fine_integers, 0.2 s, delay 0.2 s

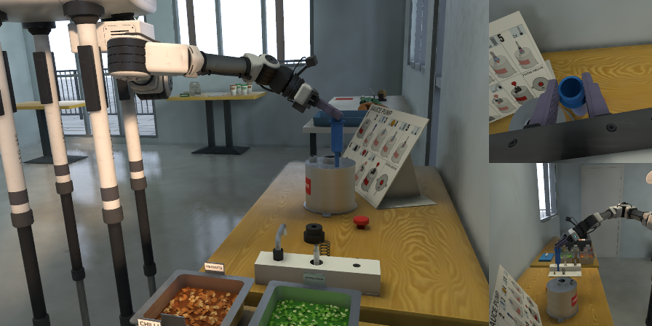R 763 -197 305, 83 -10 -55, -12 -99 0, 31. Base. Camera 519 -1324 467, -1 97 -25, 100 0 -5
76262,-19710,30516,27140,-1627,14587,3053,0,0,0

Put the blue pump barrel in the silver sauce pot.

76875,-12854,31821,27836,567,14944,2449,-8,-19,-2
